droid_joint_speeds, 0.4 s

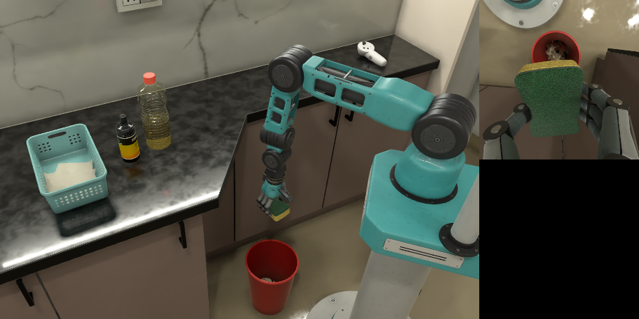R joints 14 80 103 0 -3 -68, 420 -99 574, 0 0 -100, 59 81 0, 48, tips 0 -36 122, 19 26 123, 0 26 124, -19 26 124. Camera 207 900 1652, 24 -72 -65, -95 -32 1

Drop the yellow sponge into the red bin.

[0.00, 0.62, -0.68, 0.00, 0.05, 0.00, 0.70, 0.000, 0.004, -0.002, 0.000, 0.000, 0.000, 0.000, 0.000, 0.000, 0.000, -0.003, -0.002]
